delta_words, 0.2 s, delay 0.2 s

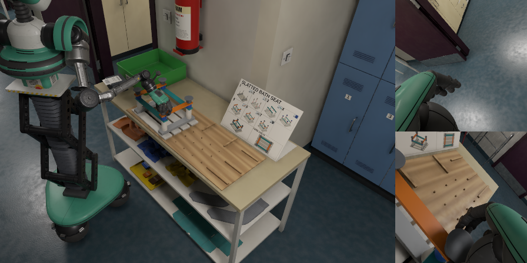R -169 1047 1402, 0 100 -1, 85 0 -52, 47, tips 15 15 125, 24 77 125, 6 78 125, -10 41 64, -22 39 58. L -1096 889 1808, 0 100 -1, -14 -1 -99, 96, tips 15 12 123, 21 -106 124, 4 -106 125, -13 -107 122, -28 -104 102. Base. Camera 1220, 1 65 76, 100 -2 0

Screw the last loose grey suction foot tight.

R left 2 away 1 ccw 48 close 1t500500500i500499500m500500500r500499502l501500502 L right 0 B500500500
